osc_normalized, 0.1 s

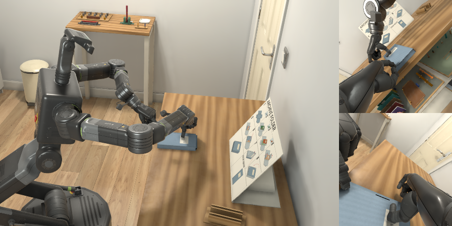R 624 -155 21, 8 11 -99, 52 84 13, 28, tips 17 18 106, 16 77 108, 6 44 74, -10 40 66, -21 39 60. L 466 -82 14, 17 -14 -98, -75 62 -22, 0, tips 33 -78 95, 29 -109 121, 5 -40 64, -10 -38 59, -22 -38 55. Base. Camera 11 -1590 1098, 29 80 -53, 95 -32 5

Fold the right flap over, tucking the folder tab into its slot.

[0.002, 0.001, 0.030, 0.000, 0.000, 0.000, 0.41, 0.000, 0.000, 0.000, 0.000, 0.000, 0.000, 0.000, 0.000, 0.000, 0.000, 0.000, 0.000, 0.000, 0.000, 0.000, 0.003, 0.001, -0.002, 0.000, 0.000, 0.000, 1.00, 0.000, 0.000, 0.000, 0.000, 0.000, 0.000, 0.000, 0.000, 0.000, 0.000, 0.000, 0.000, 0.000, 0.000, 0.000, 0.000, 0.000, 0.000]
